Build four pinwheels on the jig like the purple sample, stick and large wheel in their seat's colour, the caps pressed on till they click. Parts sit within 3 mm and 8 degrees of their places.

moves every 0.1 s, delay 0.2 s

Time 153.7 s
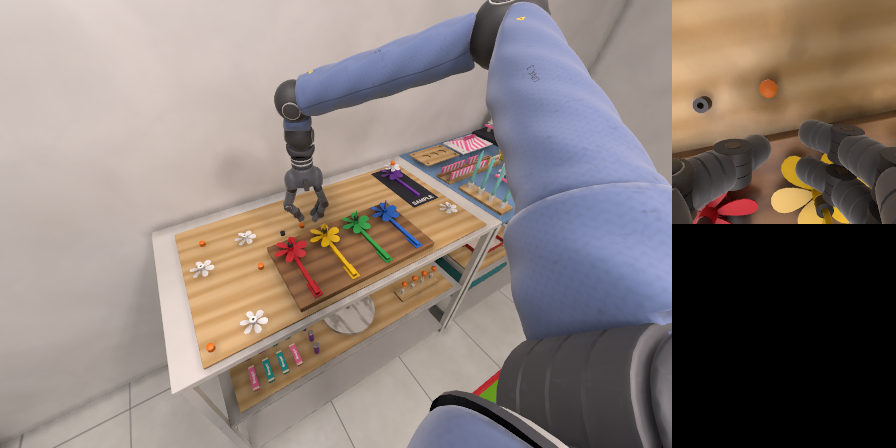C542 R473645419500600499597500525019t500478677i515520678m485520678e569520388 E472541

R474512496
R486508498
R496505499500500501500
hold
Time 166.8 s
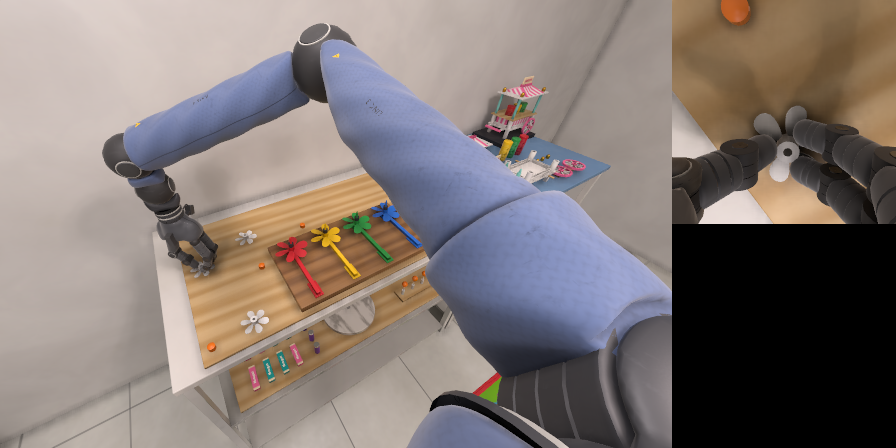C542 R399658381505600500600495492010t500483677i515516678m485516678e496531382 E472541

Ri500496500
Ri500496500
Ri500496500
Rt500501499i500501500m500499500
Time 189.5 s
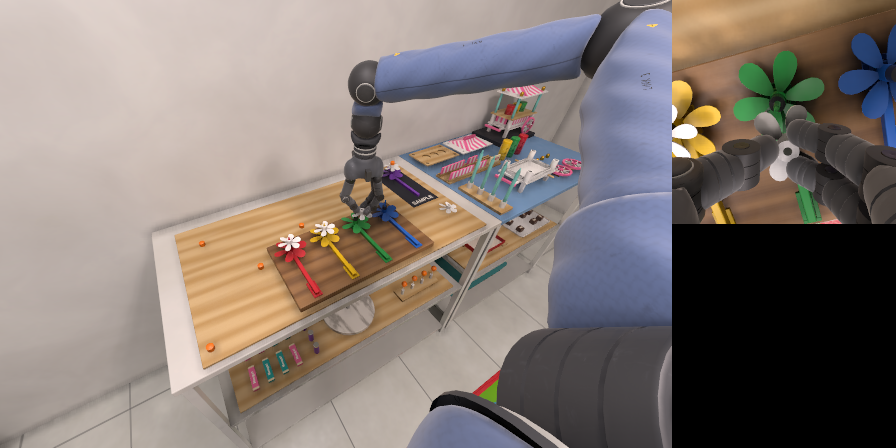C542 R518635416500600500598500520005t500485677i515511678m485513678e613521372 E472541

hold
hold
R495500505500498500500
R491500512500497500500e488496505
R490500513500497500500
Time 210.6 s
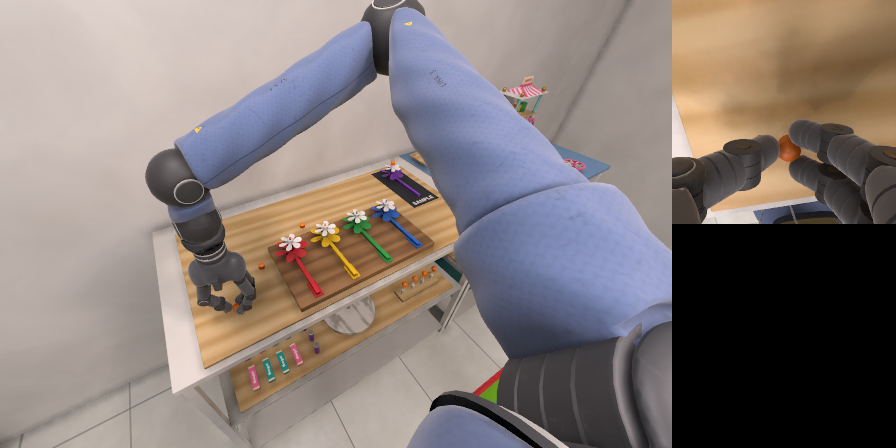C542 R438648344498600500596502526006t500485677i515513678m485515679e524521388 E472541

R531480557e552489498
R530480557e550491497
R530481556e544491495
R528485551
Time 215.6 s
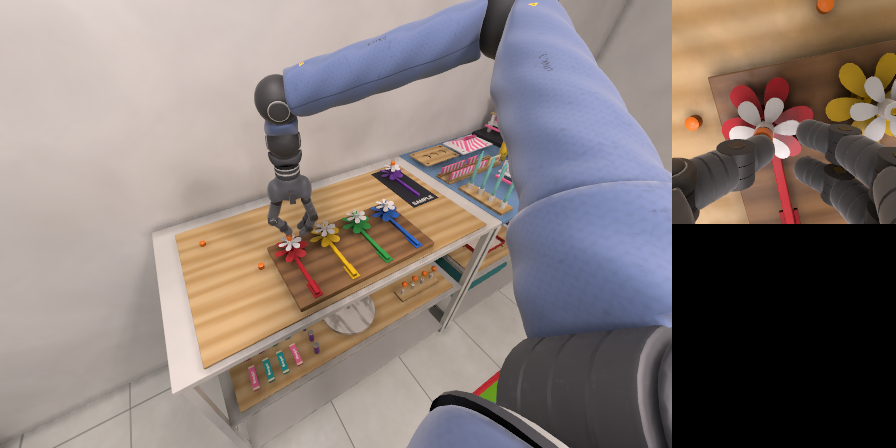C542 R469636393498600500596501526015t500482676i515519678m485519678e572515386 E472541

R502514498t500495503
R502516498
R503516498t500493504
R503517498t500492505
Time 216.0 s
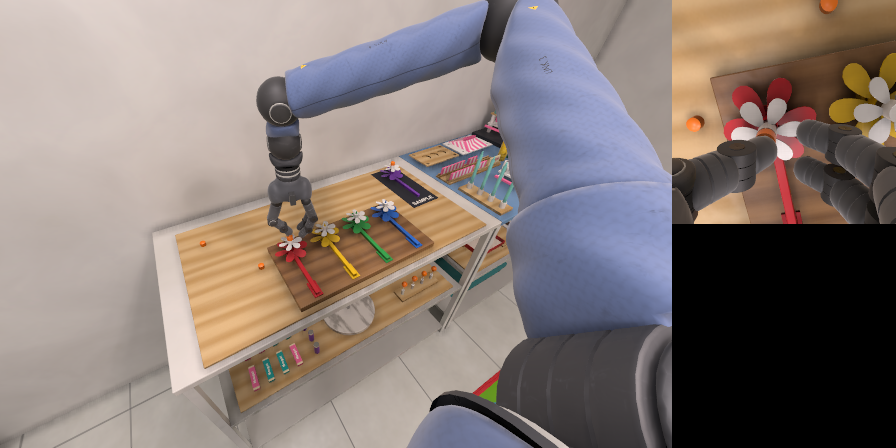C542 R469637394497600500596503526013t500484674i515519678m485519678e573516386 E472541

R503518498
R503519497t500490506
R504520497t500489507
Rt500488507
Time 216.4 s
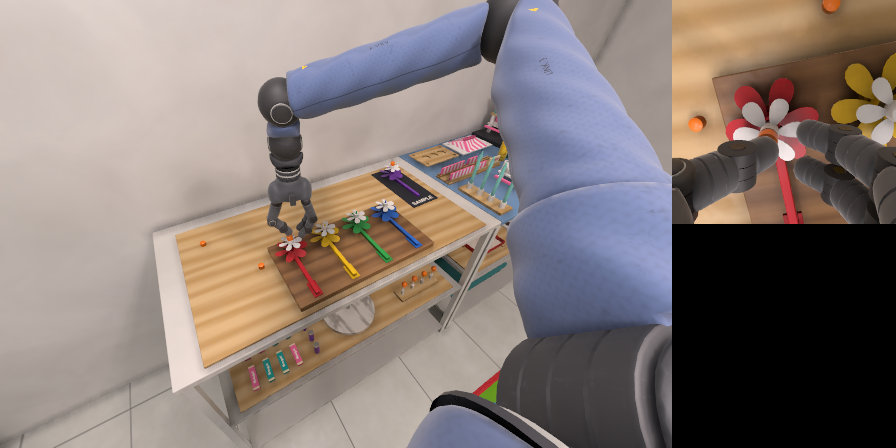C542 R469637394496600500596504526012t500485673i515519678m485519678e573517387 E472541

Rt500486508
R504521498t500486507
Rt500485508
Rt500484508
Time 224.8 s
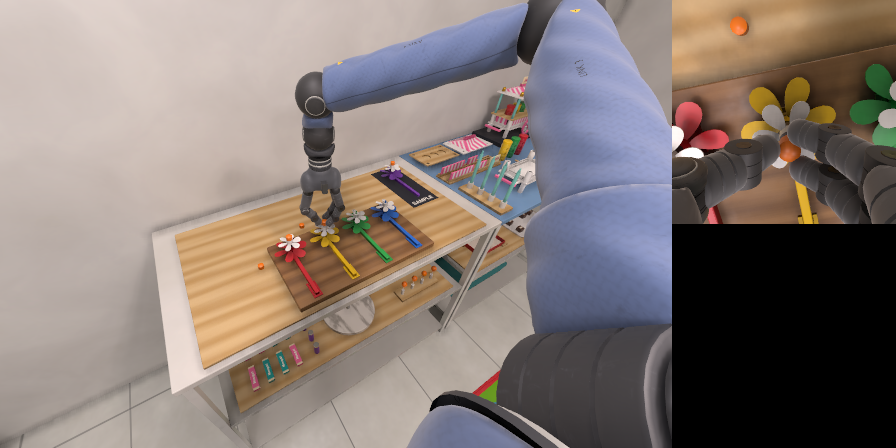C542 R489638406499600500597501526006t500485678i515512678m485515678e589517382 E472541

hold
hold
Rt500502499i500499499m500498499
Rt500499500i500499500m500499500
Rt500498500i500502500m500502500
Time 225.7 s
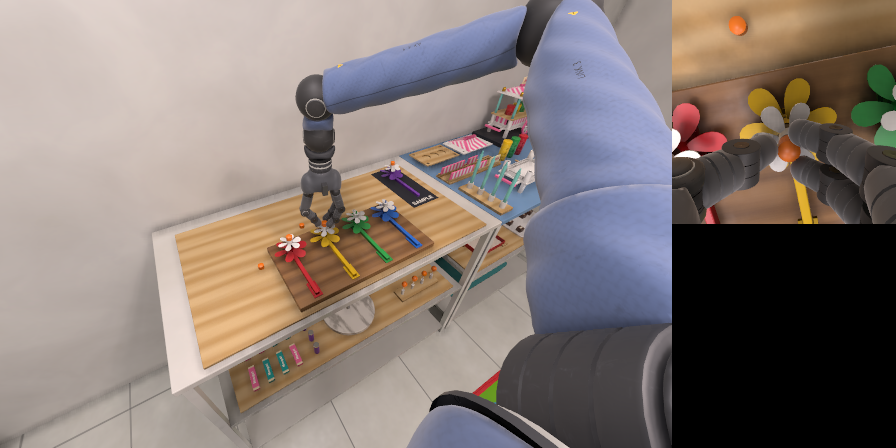C542 R489639407499600500597501526009t500483678i515513678m485517679e589518382 E472541

Rm500499500
Rt500500499
hold
R499496499
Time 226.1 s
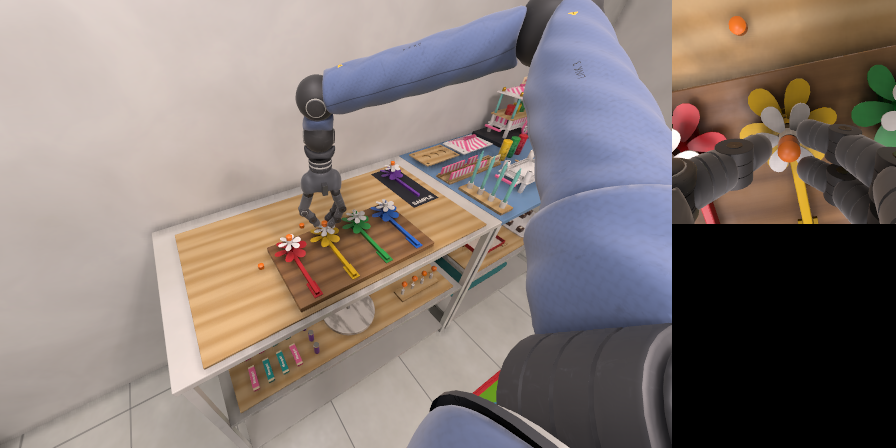C542 R489639407499600500597501526018t500479677i515519678m485521679e589518382 E472541

R499489499i500499500
R503486499
R509488501
R513494502
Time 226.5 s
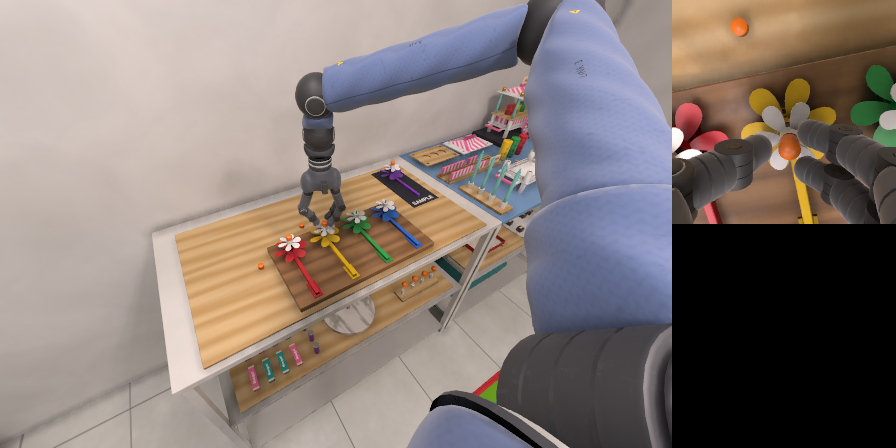C542 R489637407499600500597501526017t500479677i515519678m485519679e589517382 E472541

R513499502
R510502501
R505501500
hold
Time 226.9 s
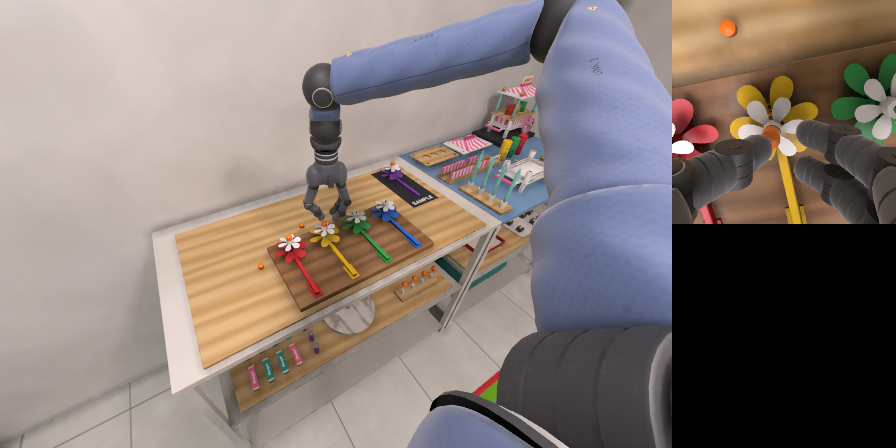C542 R493634408499600500597501526017t500479677i515518678m485519678e594516380 E472541

hold
hold
R500502499
R500505499
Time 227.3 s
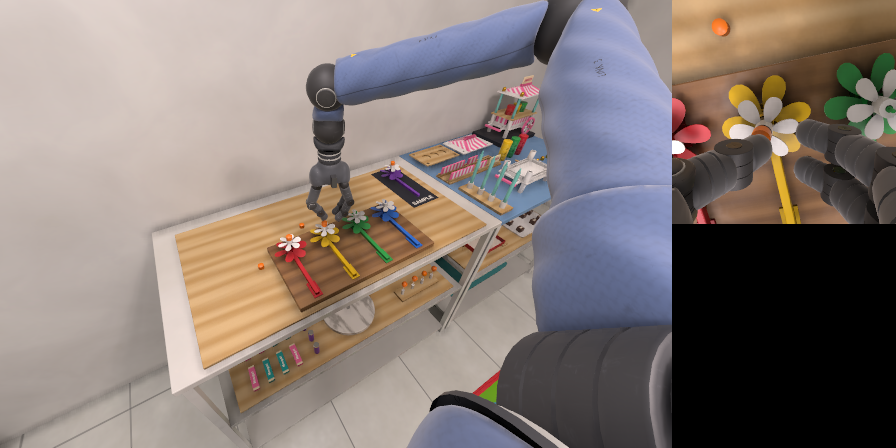C542 R495634408499600500597501526017t500479677i515518678m485519678e595516380 E472541

R500507498
R499507498
R500508498e498501501
R501510498t500499501
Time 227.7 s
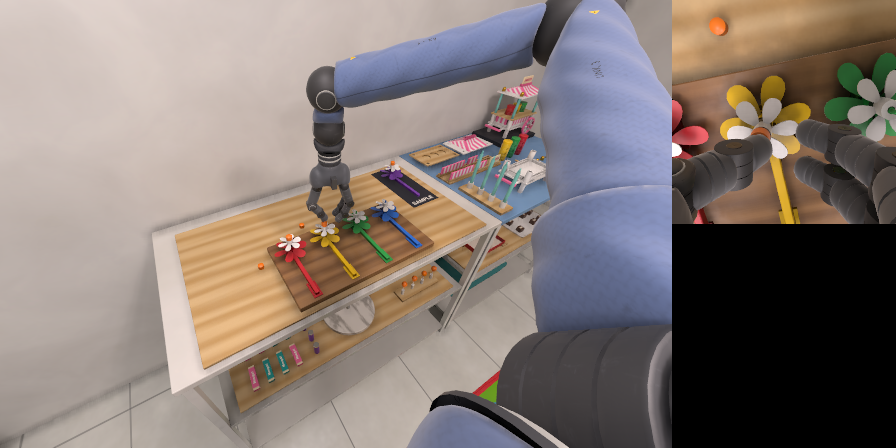C542 R495636408499600500597501526016t500480676i515518678m485519678e595517380 E472541

R501512497
R501513498
R502515498t500495504
R503515497t500494504
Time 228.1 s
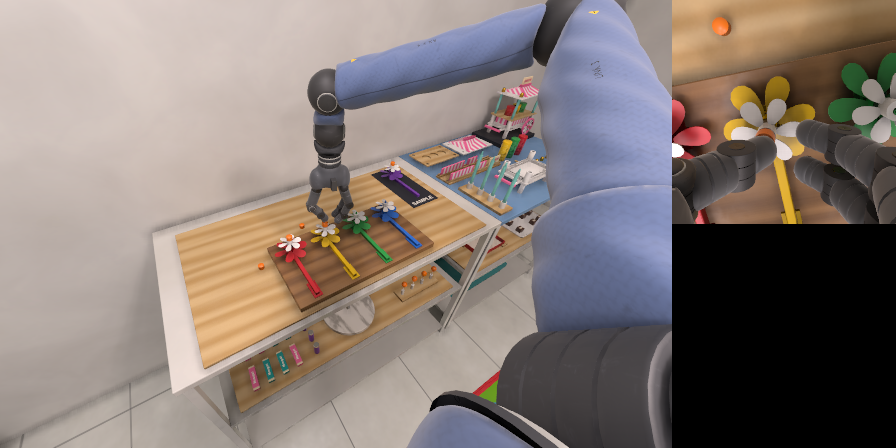C542 R494636408498600500597502526013t500483674i515518678m485519678e595517380 E472541

R503516497t500492505
R503517497t500491505
R504518497t500490506
R504519497t500488507
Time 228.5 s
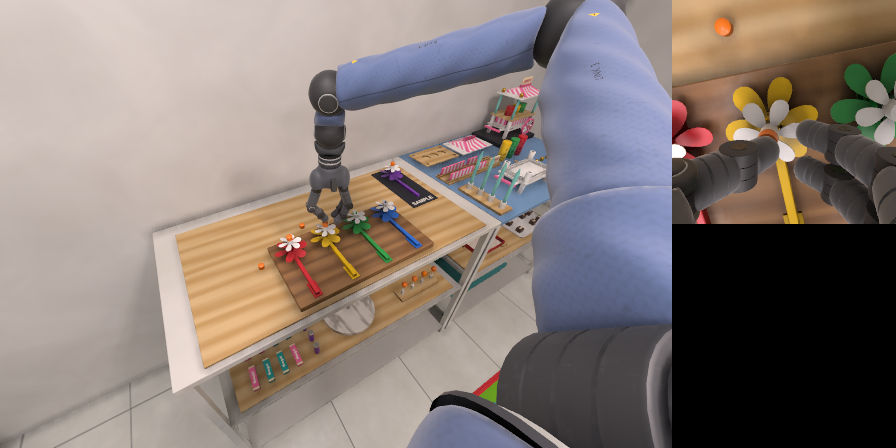C542 R494637409497600500597503526011t500485674i515518678m485519678e595518381 E472541

R504520497t500487507
R504521497t500486507
Rt500485507
Rt500484508
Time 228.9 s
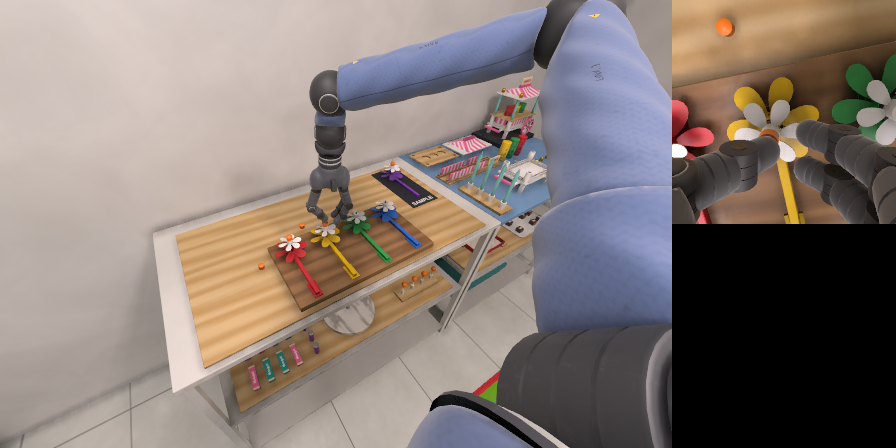C542 R494637409496600500597504526011t500485674i515518678m485519678e596519381 E472541

Rt500483508
Rt500482508
R504520497t500481508
R503514497t500480508
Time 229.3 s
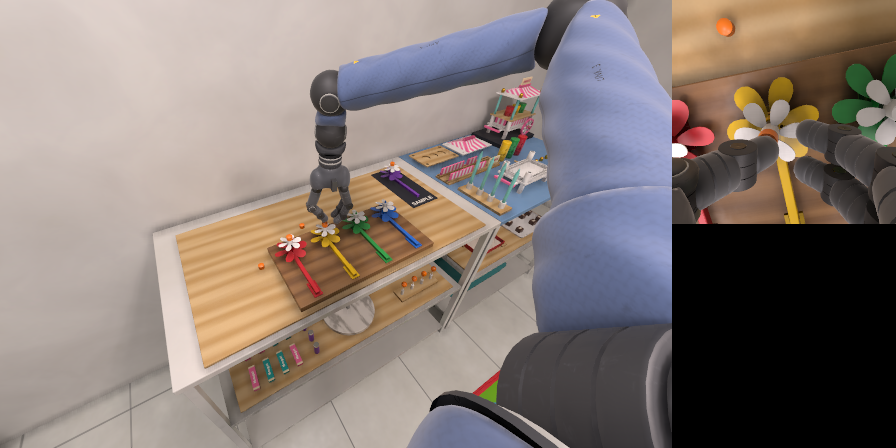C542 R494637409496600500597504526012t500484675i515518678m485519678e596519381 E472541

R503507497t500480507
R502502497t500481506
R501497497t500485504
R500495497t500493502
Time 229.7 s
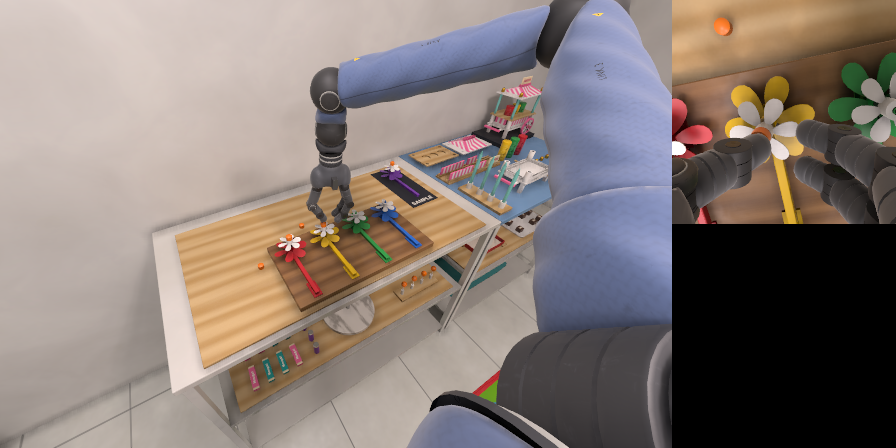C542 R495635409497600500597503526021t500475679i515518678m485519678e596518380 E472541

R499493497t500499499i500503500m500502500
R497492496t500509496
R493493495500503499500t500512495
R480495489500511499500e482494504
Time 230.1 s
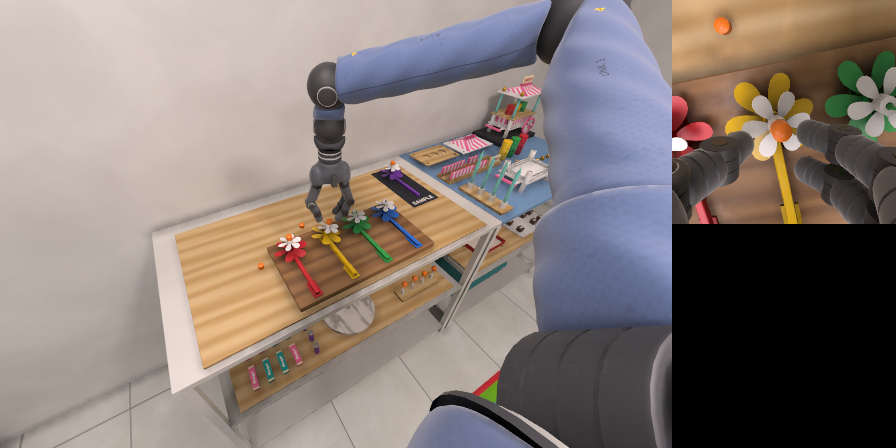C542 R495633407499600500597501526032t500465681i515519678m485520679e596516379 E472541

R466497483501518500500t500506498e471494507
R452499477501524500500e461497511
R445500474500528500500e454501513
R442501472500530500500e450502512
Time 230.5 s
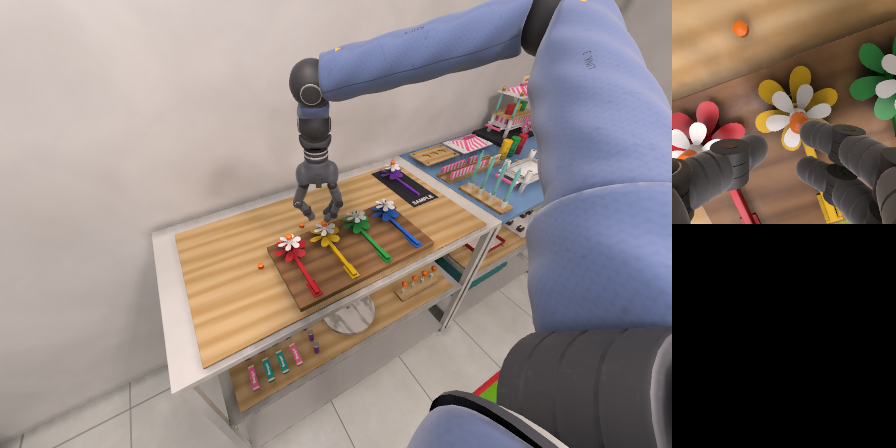C542 R484631402499600500600501507022t500477677i515521678m485521679e588513381 E472541

R442502471501530501500e449503510
R442504471501530501500e448503508
R444508472500529501500e444493502
R454520476500524501500e450498501
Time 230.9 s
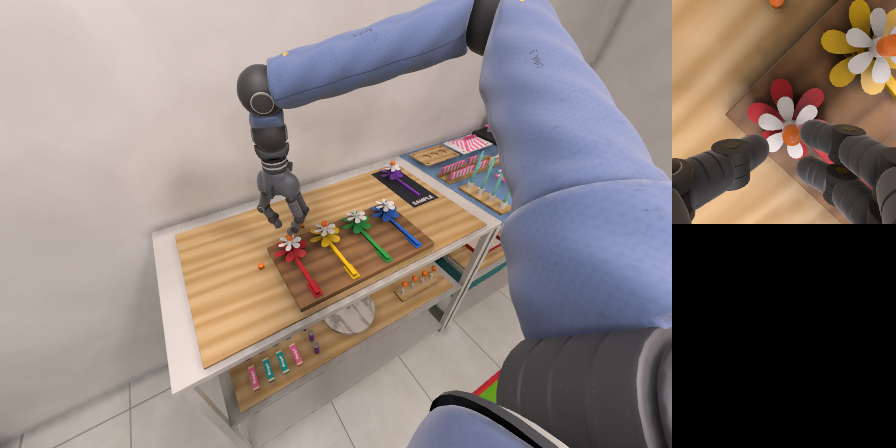C542 R460631391500600501593501465021t500477677i515521678m485521679e567514386 E472541

R466531483501518501500e463513505
R482541491500510501500e479526508
R494542496e490527508
R500533498e497521506
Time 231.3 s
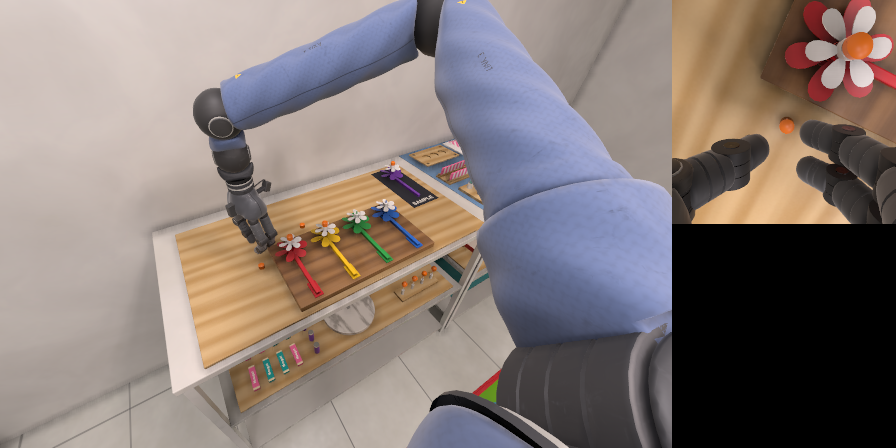C542 R443641383500600501578501437021t500477677i515521678m485521679e545514388 E472541

R501520499501500501500
R500509498
hold
hold
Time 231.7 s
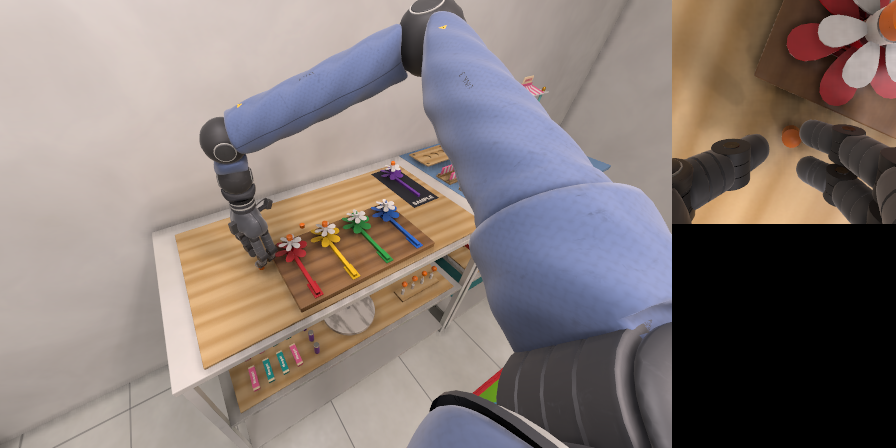C542 R442653383499600501577501436021t500477677i515521678m485521679e541523390 E472541

hold
R501508499500505500500
R502514498500509500500
R502517498500507500500
R501514498
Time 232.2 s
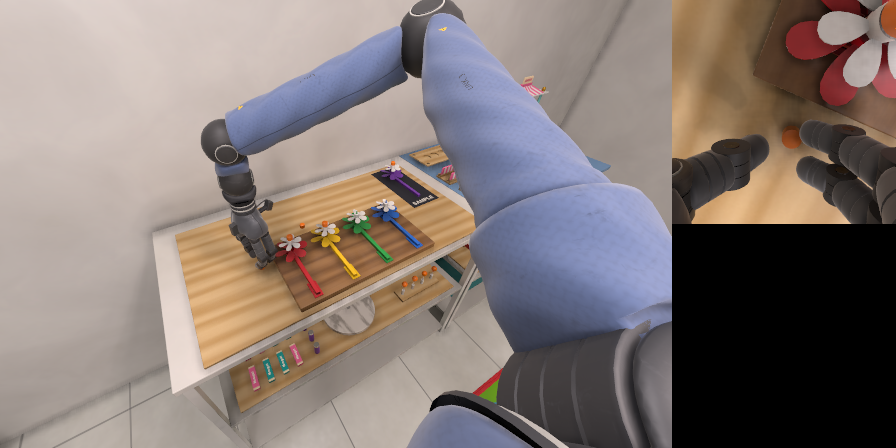C542 R442654383499600501575502434021t500477677i515521678m485521679e541524391 E472541

R500509498
hold
hold
hold
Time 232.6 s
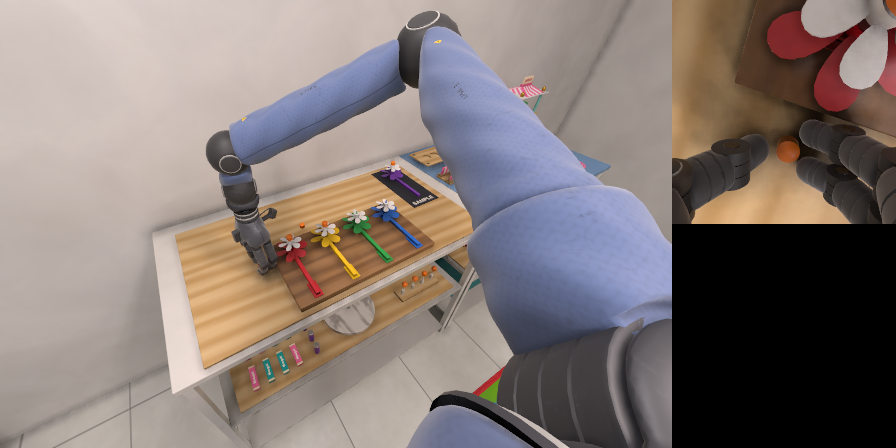C542 R443659382499600501571502429021t500477677i515521678m485521678e541528391 E472541

R500500499t500505500i500496500m500496500
Rt500506500i500495500m500495500
Rt500506500i500495500m500495500
Rt500506500i500495500m500494500
Rt500506500i500495500m500494500
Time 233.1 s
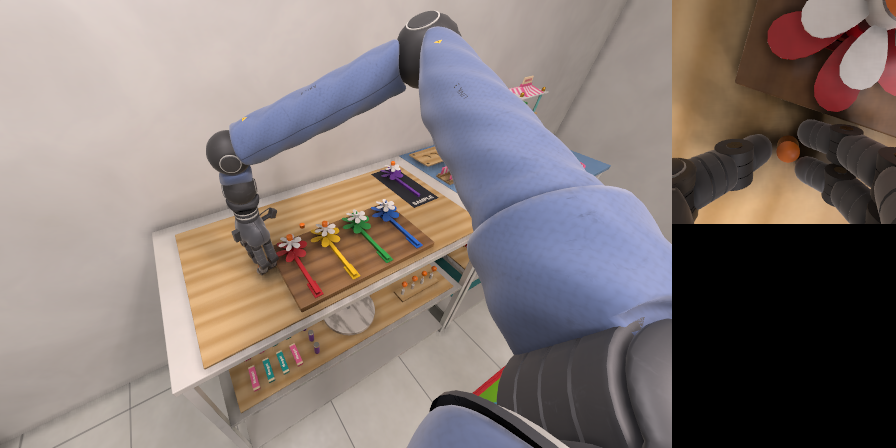C542 R443659382499600501571502429018t500479677i515520678m485520678e541528391 E472541

Rt500503500i500495500m500498500
R499501499t500500499i500494500m500499499
Ri500494500
Rt500503499i500499499m500497499
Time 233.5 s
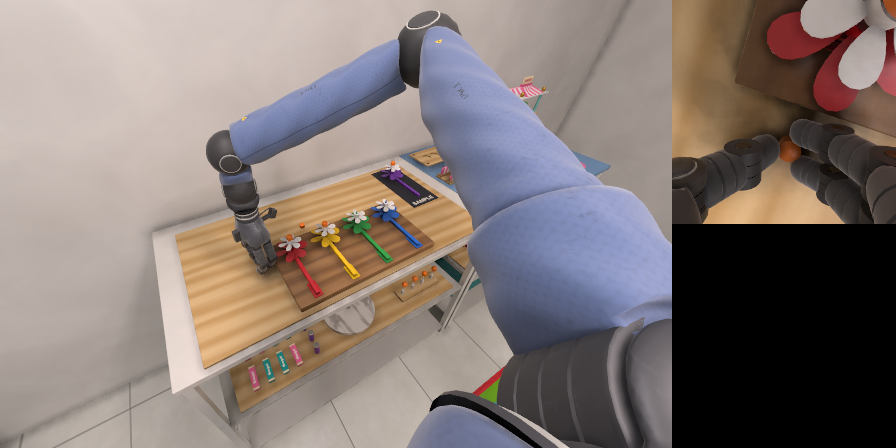C542 R443659382499600501571502429007t500485678i515513678m485516679e541528391 E472541

Rt500505499m500496499
hold
hold
R500492499i500498499
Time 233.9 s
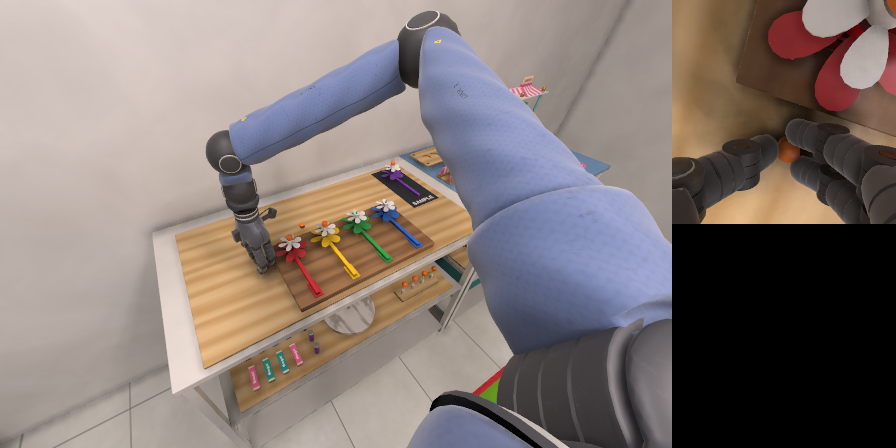C542 R443659382499600501571502429006t500485677i515511678m485516678e541528391 E472541

R500482499
R499464499e506476494
R500452499e509469492
R506447502500497500500e516467491
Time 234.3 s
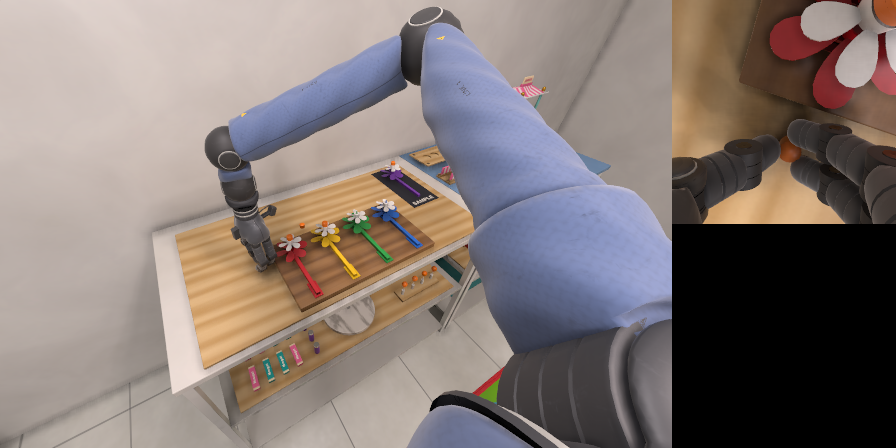C542 R443656382499600501571502429006t500486677i515512678m485516679e542526391 E472541

R515453507500494499500
R530466516499488499500
R544481524499482499500
R553493528499478500500e553494493
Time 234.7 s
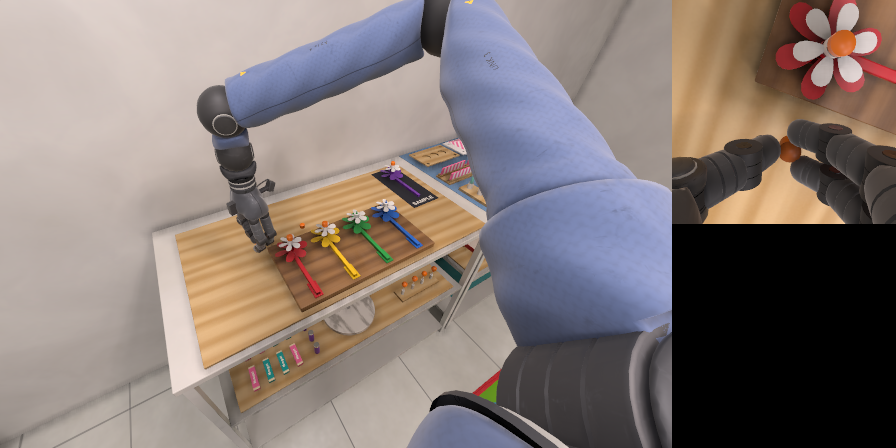C542 R446635384499600502574502433006t500486677i515512678m485516679e549513387 E472541

R555499529500476500500
R556502529500476499500
R556502529500477499500e548501490
R556502530500477499500
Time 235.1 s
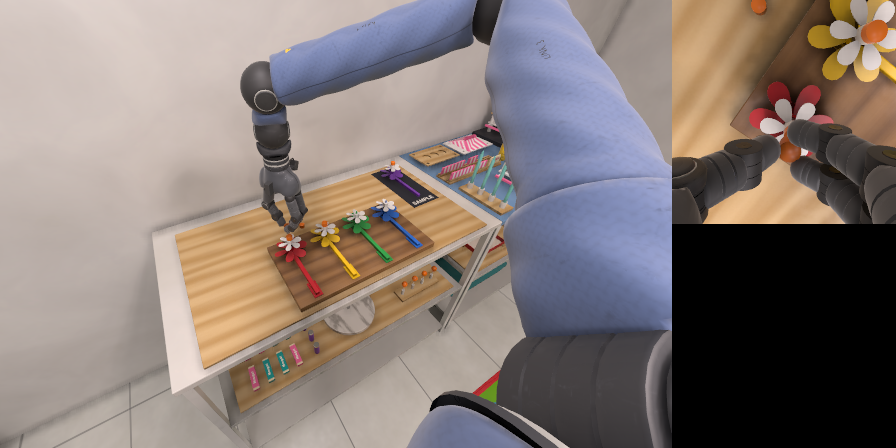C542 R466630395498600501591502458006t500486677i515512678m485516679e570509384 E472541

R555502530500476499500
R556503529500476499500
R554503529501477499500e538504487
R548505525501479499500e530503489
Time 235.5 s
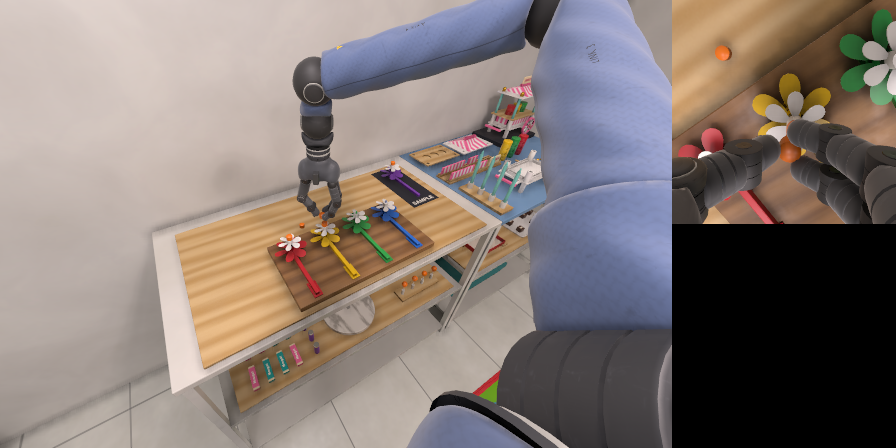C542 R491631408498600500600501491006t500486677i515512678m485516679e590511379 E472541

R539507520500483499500e522504492
R525510513500489499500
R512510506501494499500
R504506502
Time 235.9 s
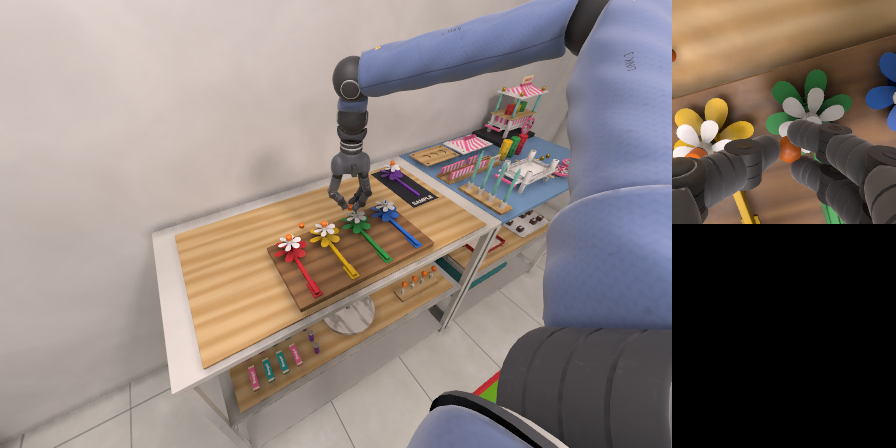C542 R511633419499600499598501521006t500486677i515512678m485516679e604513374 E472541

hold
hold
hold
R499500498
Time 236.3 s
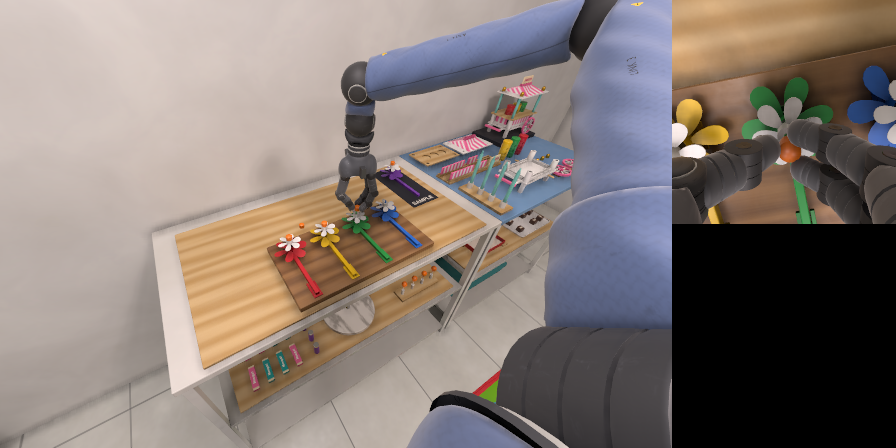C542 R515636421499600500597501526006t500486677i515512678m485516679e606514374 E472541

hold
R498499498
hold
hold
hold
